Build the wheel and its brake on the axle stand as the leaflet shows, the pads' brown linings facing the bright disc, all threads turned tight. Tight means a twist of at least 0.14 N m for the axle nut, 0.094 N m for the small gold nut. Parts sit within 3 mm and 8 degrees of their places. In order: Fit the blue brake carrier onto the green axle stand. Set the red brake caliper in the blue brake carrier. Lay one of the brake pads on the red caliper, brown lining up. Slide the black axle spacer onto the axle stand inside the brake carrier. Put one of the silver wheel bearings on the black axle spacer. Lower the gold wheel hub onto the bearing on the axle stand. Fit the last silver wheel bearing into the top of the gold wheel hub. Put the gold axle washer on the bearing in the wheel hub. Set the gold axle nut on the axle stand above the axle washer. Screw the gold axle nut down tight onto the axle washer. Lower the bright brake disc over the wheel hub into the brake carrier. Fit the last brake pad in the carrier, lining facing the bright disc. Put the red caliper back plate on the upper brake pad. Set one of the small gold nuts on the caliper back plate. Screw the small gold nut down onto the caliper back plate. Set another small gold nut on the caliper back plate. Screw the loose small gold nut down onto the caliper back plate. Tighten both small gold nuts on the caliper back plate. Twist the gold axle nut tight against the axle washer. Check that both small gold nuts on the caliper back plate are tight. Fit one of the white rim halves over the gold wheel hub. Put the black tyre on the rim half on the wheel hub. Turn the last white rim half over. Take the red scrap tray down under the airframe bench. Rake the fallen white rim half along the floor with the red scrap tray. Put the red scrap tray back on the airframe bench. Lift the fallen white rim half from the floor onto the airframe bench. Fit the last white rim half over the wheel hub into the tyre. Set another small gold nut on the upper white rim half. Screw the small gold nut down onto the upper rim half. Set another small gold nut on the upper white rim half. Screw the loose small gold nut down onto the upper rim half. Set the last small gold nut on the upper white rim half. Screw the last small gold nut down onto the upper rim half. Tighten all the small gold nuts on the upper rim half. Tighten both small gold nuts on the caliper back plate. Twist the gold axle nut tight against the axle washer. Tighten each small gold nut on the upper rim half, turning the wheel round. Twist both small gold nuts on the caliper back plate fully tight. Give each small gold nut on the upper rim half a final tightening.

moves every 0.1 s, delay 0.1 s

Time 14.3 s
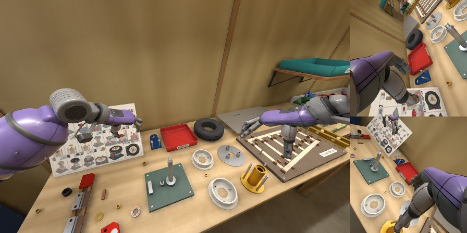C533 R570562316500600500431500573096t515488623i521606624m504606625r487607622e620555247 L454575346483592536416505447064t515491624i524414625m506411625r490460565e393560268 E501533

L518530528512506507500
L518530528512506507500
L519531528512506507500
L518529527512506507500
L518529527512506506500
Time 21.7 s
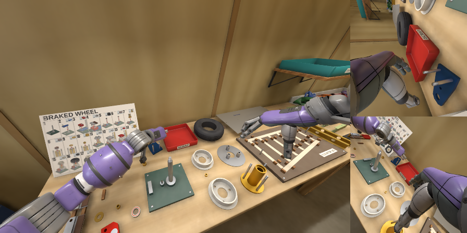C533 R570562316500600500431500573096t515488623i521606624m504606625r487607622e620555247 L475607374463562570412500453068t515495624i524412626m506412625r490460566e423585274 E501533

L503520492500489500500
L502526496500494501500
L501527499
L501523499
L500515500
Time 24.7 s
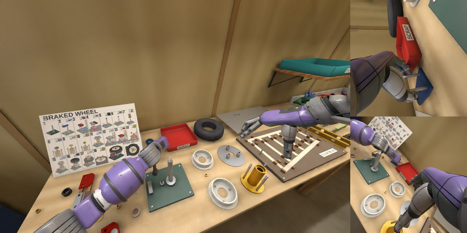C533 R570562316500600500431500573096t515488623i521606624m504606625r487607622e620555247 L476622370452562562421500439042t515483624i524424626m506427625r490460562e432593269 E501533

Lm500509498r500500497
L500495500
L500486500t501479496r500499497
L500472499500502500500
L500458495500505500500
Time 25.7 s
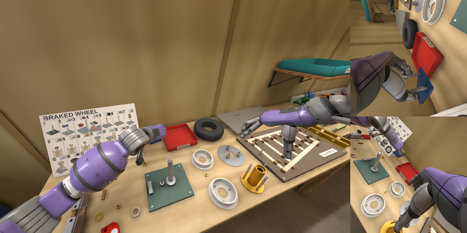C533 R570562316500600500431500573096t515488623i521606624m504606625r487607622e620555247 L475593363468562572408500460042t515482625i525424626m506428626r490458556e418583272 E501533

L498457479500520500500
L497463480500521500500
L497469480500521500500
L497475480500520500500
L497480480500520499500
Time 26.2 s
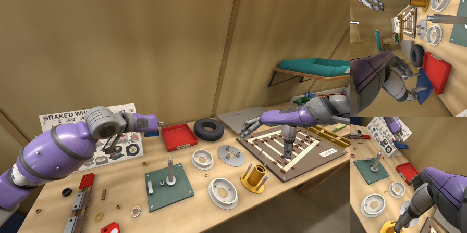C533 R570562316500600500431500573096t515488623i521606624m504606625r487607622e620555247 L475573353496562579400500495042t515482625i525424626m506428626r490458556e401568272 E501533

L497486481500520499500t502479496i497513498m500508497r500499499
L497491481500521499500
L497495481500521500500
L497497481500521500500
L497499482500520500500
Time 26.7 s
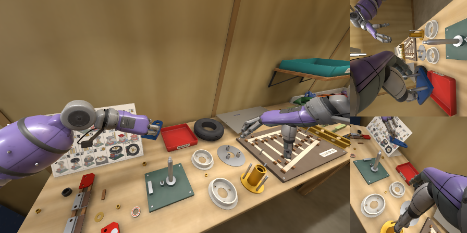C533 R570562316500600500431500573096t515488623i521606624m504606625r487607622e620555247 L475568342524562575405500531042t515482625i524424626m506428625r490457555e393560267 E501533

L497500482500520499500
L497500482500520499500
L498500482500520500500
L498500482500520500500
L498499482500520500500
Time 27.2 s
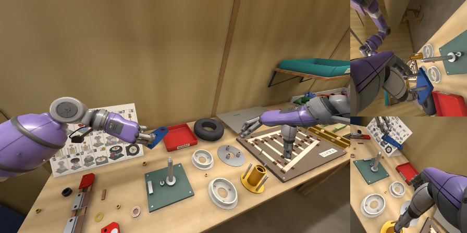C533 R570562316500600500431500573096t515488623i521606624m504606625r487607622e620555247 L475568332550562561422500563042t515482625i524424626m506428625r490457555e392560265 E501533

L498500482500520500500
L499499482500520500500
L499500482500520500500
L499501483500520500500
L499504484500519500500
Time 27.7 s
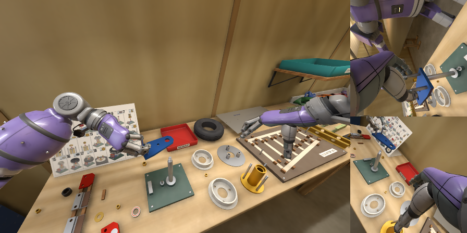C533 R570562316500600500431500573096t515488623i521606624m504606625r487607622e620555247 L474568322568561540450500586041t515482625i524424626m506428625r490457555e394562268 E501533

L499509486500516500500
L499511490500511500500
hold
Lt500489497i499514497m500508498
L500501500t500493498i500507499m500507499
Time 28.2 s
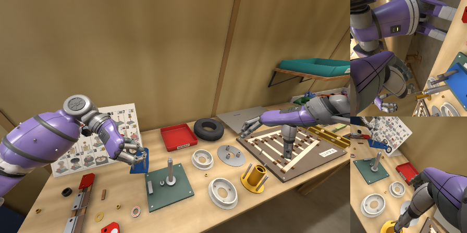C533 R570562316500600500431500573096t515488623i521606624m504606625r487607622e620555247 L474571316575561525469500595012t517463621i522437624m506436623r490457555e397564270 E501533

Lt498510504i501496502m500497503r500503511
Lt499508504i501497502m500499503
Lt499505503i501500501m500501502
Lt500497501
Lt500496500i500503500m500505500
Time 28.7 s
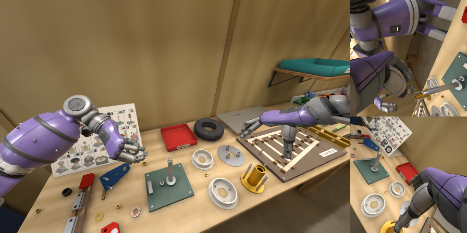C533 R570562316500600500431500573096t515488623i521606624m504606625r487607622e620555247 L474572316575561525468500595014t515467624i523439625m506439625r490460566e397564270 E501533

Lt500495500i500503500m500504500
Lt500496500i500503500m500505500
Lt500496500i500504500m500505500
Lt500496500m500505500
L497502500500499500500t500505500i500497500m500494500
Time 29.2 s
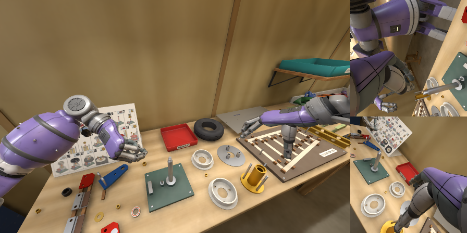C533 R570562316500600500431500573096t515488623i521606624m504606625r487607622e620555247 L474572316575561525468500595001t515461624i524444625m506447625r490460566e397564270 E501533

L486509501499496499500t500512500i500490500m500487500
L473517503498492499500t500517500i500485500m500482500
L464523504498490499500t500518500i500483500m500482500
L462524504498489499500t500518500i500483500m500483500
L461525504498488499500t500518500i500483500m500483500
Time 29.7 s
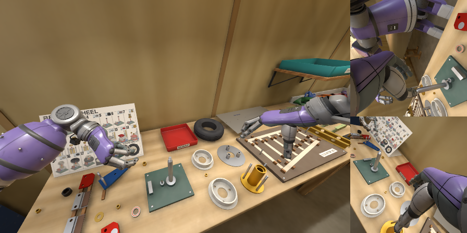C533 R570562316500600500431500573096t515488623i521606624m504606625r487607622e620555247 L463579317573561532457503590039t515480624i524426625m506426625r490460566e392564263 E501533

L461525504498488499500i500488500e484493474
L460525504498489499500e486492477
L461524504498489499500
L462525504498488499500
L462525504498488499500
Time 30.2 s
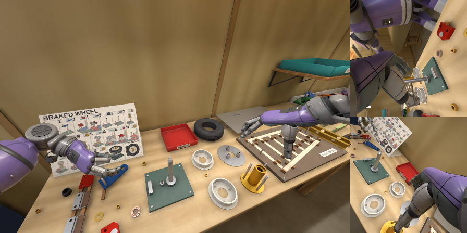C533 R570562315500600500431500573096t515488623i521606624m504606625r487607622e620555247 L442592320566561545440508579068t515495624i524412625m506412625r490460566e385561250 E501533

L461525504498488499500
L461525504497489499500
L465523504497490499500
L472518503498491499500
L484511502
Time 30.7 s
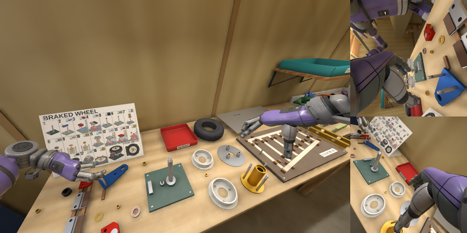C533 R570562315500600500431500573096t515488623i521606624m504606625r487607622e620555247 L422604322558561554425512565068t515495624i524412625m506412625r490460566e383562245 E501533

L494504501500498501500
hold
hold
L502512499499499500500e501501500
L503524498
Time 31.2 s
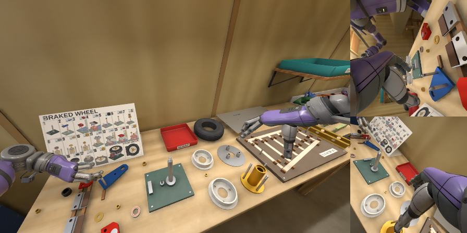C533 R570562315500600500431500573096t515488623i521606624m504606625r487607622e620555247 L419606323556562556423512563068t515495624i524412625m506412625r490460566e383562244 E501533

L502529498
L501528499
L500521500500500501500
L500515500
L500508500
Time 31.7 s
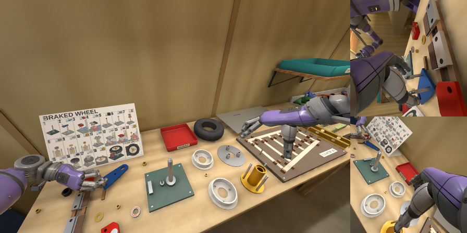C533 R570562316500600500431500573096t515488623i521606624m504606625r487607622e620555247 L420619322555562556423513562068t515495624i524412625m506412625r490460566e387568246 E501533

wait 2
L500500500
hold
L500500501500501500500
L500500501500502500500
hold
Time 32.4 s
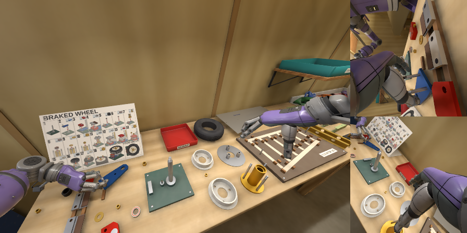C533 R570562316500600500431500573096t515488623i521606624m504606625r487607622e620555247 L420621323555562555423512563068t515495624i524412625m506412625r490460566e388569246 E501533

hold
Lt500497500i500504500m500503500
Lt500494500i500506500m500505500
Li500506500m500505500
Lt500495500i500505500m500505500
Lt500496500i500505500m500505500
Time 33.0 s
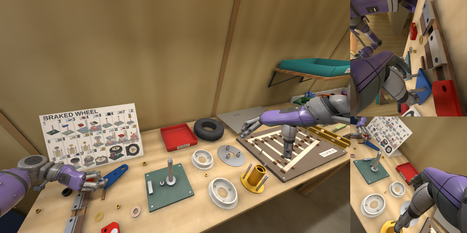C533 R570562316500600500431500573096t515488623i521606624m504606625r487607622e620555247 L420621323556562555424512564058t515490624i524417625m506416625r490460566e388569247 E501533

Lt500496500i500505500m500505500
Lt500496500i500505500m500505500
Lt500496500i500505500m500505500
Lt500501500i500504500m500505500
Li500499500m500505500
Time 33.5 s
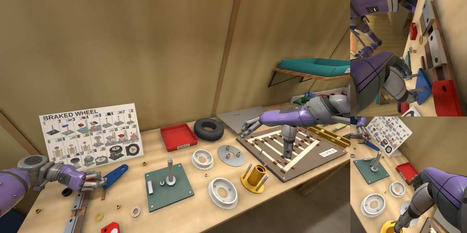C533 R570562316500600500431500573096t515488623i521606624m504606625r487607622e620555247 L420621323556562555424512564047t515486625i524424625m506424625r490460566e388569247 E501533

Lm500505500
Lm500505500
Lt500491499i500504500m500502499r500500499
Lt501484498i499508499m500505498r500500497
Lt501478496i499511498m500507496
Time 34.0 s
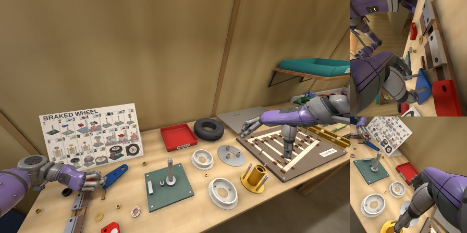C533 R570562316500600500431500573096t515488623i521606624m504606625r487607622e620555247 L420621323556562555424512564045t515487624i524424625m506430625r490460566e388569247 E501533

Lt501481497m500508497r500500497
Lt501480497i499513498m500509498r500500497
Li499514498m500508499r500500497
Lt500492499i499512498m500506500r500500497
Lt500502501i500508499m500502501r500499497
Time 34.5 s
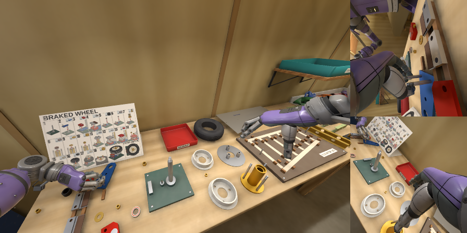C533 R570562316500600500431500573096t515488623i521606624m504606625r487607622e620555247 L420621323556562555424512564015t516466622i523433624m506439623r490460561e388569247 E501533

L500498500t500504501i500506499r500499497
L501495499t500502501i500506499
L501494499t501495499i499504500m500501500r500499498
L501493498t501496499i500501500
L502493499t501500500i500499500m500499500r500499499
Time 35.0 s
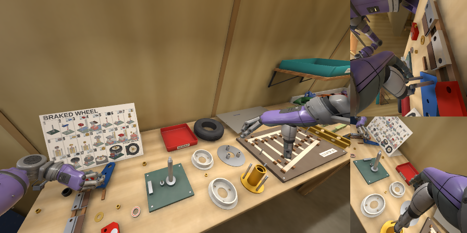C533 R570562316500600500431500573096t515488623i521606624m504606625r487607622e620555247 L421619322556562555424512564012t515467623i523439624m506442623r490459557e387568246 E501533

L502494499t500501500i500501499m500499500r500499499
Lt500497499i499503499m500501499
Lt500494498i499504499m500503499
Lt500493498i499504499m500503499
Lt500495498i500504499m500503499
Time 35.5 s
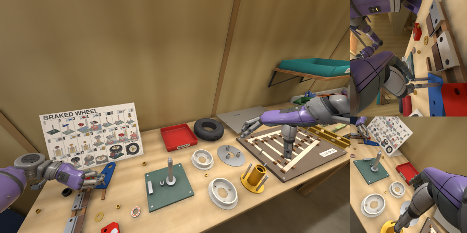C533 R570562316500600500431500573096t515488623i521606624m504606625r487607622e620555247 L421617322556562555424512564007t516463621i523439624m506443623r490457555e386567245 E501533

Lt501494498i500506498m500504499
Li500507498m500505499
L500492500t500498500i499505499m500502500r500500501
L502480501500499500500t499506502i500499500m500494502r500501505
L511478505500494501500t499513504i500493501m500486503
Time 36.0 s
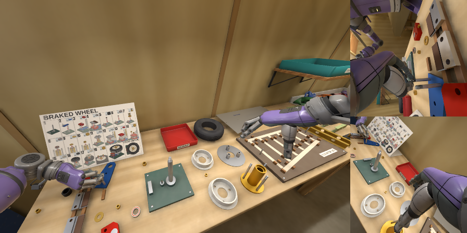C533 R570562316500600500431500573096t515488623i521606624m504606625r487607622e620555247 L421616322556562555424512564000t516458620i523442624m506448622r490457556e386567245 E501533

L525486511500488502500t499515504i501490502m500486503r500503507
L535495515500483502500r500502507
L539499516501482501500e497498491
L538500516501481501500
L534500514501481502500
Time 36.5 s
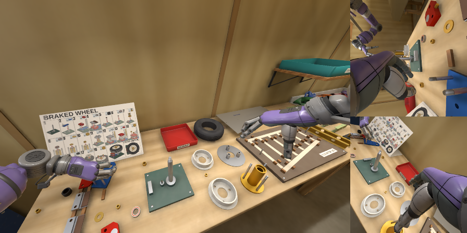C533 R570562316500600500431500573096t515488623i521606624m504606625r487607622e620555247 L434610328541564565412510546025t515473624i524433625m506433625r490460566e383564240 E501533

L528500511501481502500
L521500508501481502500
L513500504501481502500
L504501500501481502500
L497501496501483502500
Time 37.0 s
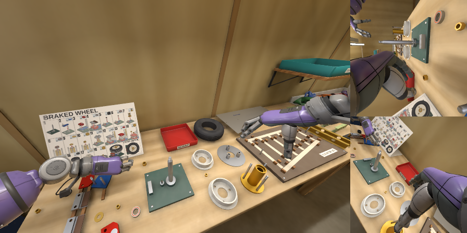C533 R570562315500600500431500573096t515488623i521606624m504606625r487607622e620555247 L445610333514564575401506513026t515474624i524433625m506433625r490460566e382560240 E501533

L494499493501486501500
L492499491500487500500
L486500489500485501500
L477501486501482502500e505521463
L470501483501480502500e508524456
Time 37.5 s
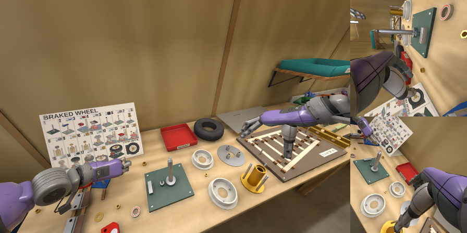C533 R570562315500600500431500573096t515488623i521606624m504606625r487607622e620555247 L441610330492564577401503487026t515474624i524433625m506433625r490460566e379556234 E501533

L467501482501481502500e511522456
L468501483500482503500
L471501485500484503500
L481501490500490502500
hold
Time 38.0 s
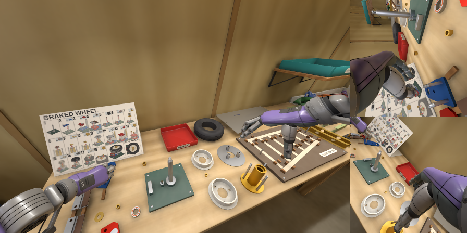C533 R570562316500600500431500573096t515488623i521606624m504606625r487607622e620555247 L425610321466562571410500456026t515474624i524433625m506433625r490460566e384566214 E501533

L499500500500499500500
hold
L501501500
L500510501
L500520501500499500500
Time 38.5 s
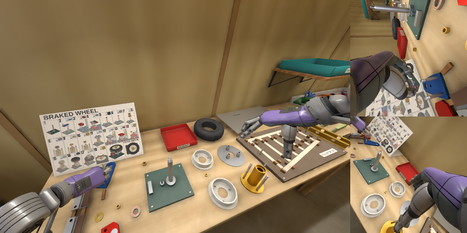C533 R570562316500600500431500573096t515488623i521606624m504606625r487607622e620555247 L423610320463562569412500453026t515474624i524433625m506433625r490460566e385568211 E501533

L500523501
L500522500
L500517500
L500513500
hold
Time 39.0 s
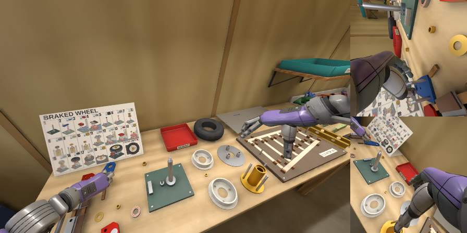C533 R570562316500600500431500573096t515488623i521606624m504606625r487607622e620555247 L423620320462562569412500452026t515474624i524433625m506433625r490460566e389574211 E501533

L500502500
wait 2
Lt500495500i500505500m500505500
hold
Lt500495500i500505500m500505500
Lt500496500i500505500m500505500
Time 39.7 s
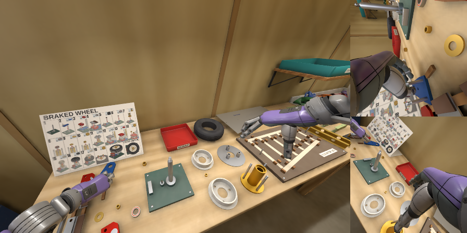C533 R570562316500600500431500573096t515488623i521606624m504606625r487607622e620555247 L423622320462562569412500452019t515470624i524437625m506436625r490460566e390574211 E501533

Lt500496500i500505500m500505500
Lt500496500i500505500m500505500
Lt500496500i500505500m500505500
Lt500496500i500505500m500505500
Lt500501500i500506500m500505500
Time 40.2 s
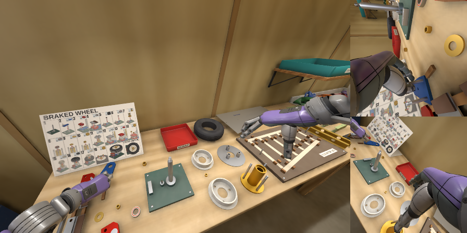C533 R570562316500600500431500573096t515488623i521606624m504606625r487607622e620555247 L423622320462562569412500452006t515465624i524444626m506444625r490460566e390574211 E501533

Lt500497499i499503499m500501499
Lt501488496i498506497m500503497r500499498
Lt502479493i497508496m500506496r500500497
Lt502478491i497510495m499508496r500500497
Lt502482493i498510496m499507497r500500497
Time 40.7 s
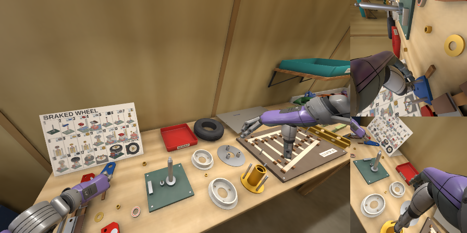C533 R570562316500600500431500573096t515488623i521606624m504606625r487607622e620555247 L423622320462562569412500452002t515463624i524445626m506447624r490460565e390574211 E501533

Lt501487495i499509496m499505497r500500497
Lr500500497
Lm500505498r500500497
L501499500r500499497
L501496500
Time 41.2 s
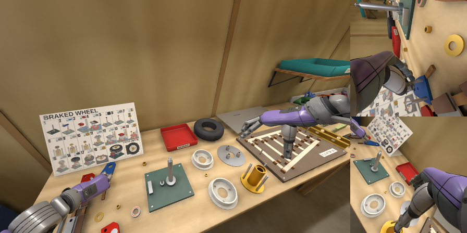C533 R570562316500600500431500573096t515488623i521606624m504606625r487607622e620555247 L423622320462562569412500452001t515462624i525445625m505447624r490460560e390574211 E501533

L502493501
L502492501i497509497r500499498
L502493500
L502493500
L502494500
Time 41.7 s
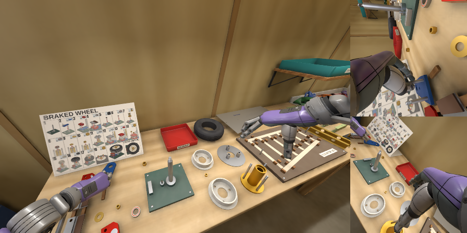C533 R570562316500600500431500573096t515488623i521606624m504606625r487607622e620555247 L423619321462562569412500452001t515462624i524445626m506447625r490458556e389574211 E501533

L501496500t501486495i498510496m500506496r500499500
Lt502484494i498511496m500507496
L500499500t502482493i497512495m500508495
Lt502481492m499509495
L501499498501501500500
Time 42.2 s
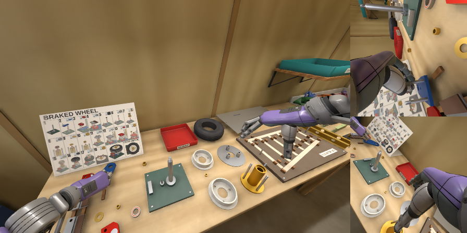C533 R570562316500600500431500573096t515488623i521606624m504606625r487607622e620555247 L424617321462562569412500452001t515462624i524446625m507447625r490457556e389573212 E501533

L504500493
L506500489500502500500
L507500487500503500500
L507501487
L507501487500502501500
